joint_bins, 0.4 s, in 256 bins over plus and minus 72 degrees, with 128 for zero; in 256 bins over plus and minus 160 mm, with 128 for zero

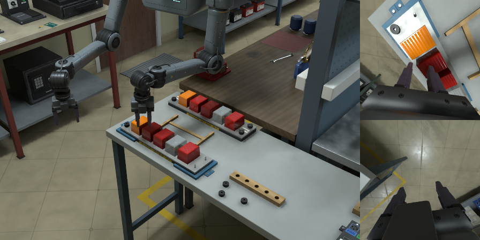R joints 21 3 3 67 -33 -87 -18, 541 -245 63, 0 0 -100, 73 -68 0, 80. L joints 3 0 -23 96 8 -99 50, 419 96 99, 0 -1 -100, -57 82 -1, 38. Torso joints 638. Base. Camera 1625 1054 1154, -70 -45 -56, -53 85 -1

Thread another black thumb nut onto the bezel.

128 128 128 128 128 128 128 217 125 129 154 131 123 128 107 103 128 128 128 128
